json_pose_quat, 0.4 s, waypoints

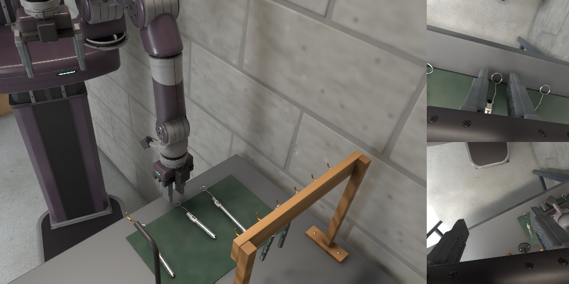R 282 53 378, 0 0 -100, 0 100 0, 94. L 422 268 37, 0 0 -100, -37 93 0, 30. Base. Camera 1062 65 810, -68 33 -66, 38 92 6
{"right": {"position": [0.282, 0.053, 0.378], "rotation": [0.001, 0.000, -1.000, 0.001], "gripper": 0.094}, "left": {"position": [0.422, 0.268, 0.037], "rotation": [0.000, -0.190, 0.982, 0.000], "gripper": 0.030}, "base": [0.000, 0.000, 0.000]}

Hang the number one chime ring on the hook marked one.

{"left": {"position": [0.424, 0.271, 0.009], "rotation": [0.004, -0.153, 0.988, 0.001]}}
